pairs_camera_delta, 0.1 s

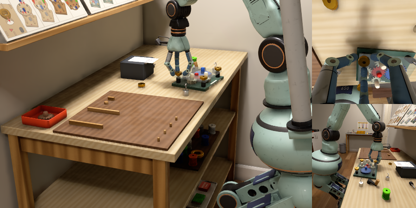R 91 -131 1720, 2 93 36, 83 -22 52, 37, tips 0 -26 147, 23 13 147, -23 13 146. Base. Camera 554, -1 -93 -36

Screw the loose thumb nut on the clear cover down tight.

position x=+0 y=+0 z=+0 rotation rx=-0.6 ry=-26.5 rz=-10.3 grip=+1 thumb thumb_x=+0 thumb_y=+0 thumb_z=-1 index index_x=+0 index_y=+0 index_z=+0 middle middle_x=+0 middle_y=+0 middle_z=+0 | base forward=+0 left=+0 turn_left=+0.0
